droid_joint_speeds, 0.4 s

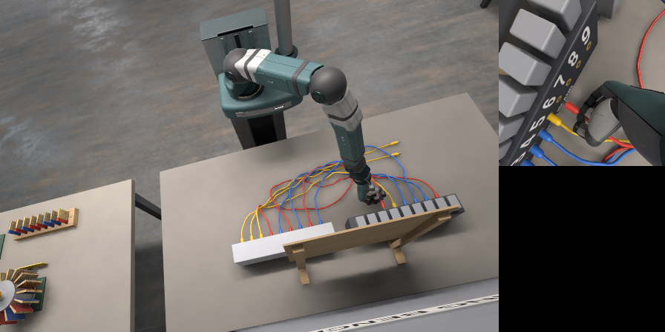R joints -45 69 95 -14 143, 480 437 867, 31 83 -46, 16 -53 -83, 0, tips 18 41 107, 19 56 108, 7 45 63. Torso joints 817. Base. Camera 799 75 2004, -45 -11 -89, 12 98 -18

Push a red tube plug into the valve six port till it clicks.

[0.01, 0.01, -0.03, 0.00, -0.03, 1.00, 0.000, 0.000, 0.000, 0.000, 0.000, 0.000, 0.000, 0.000, 0.000, 0.000, 0.000, 0.000, 0.000]
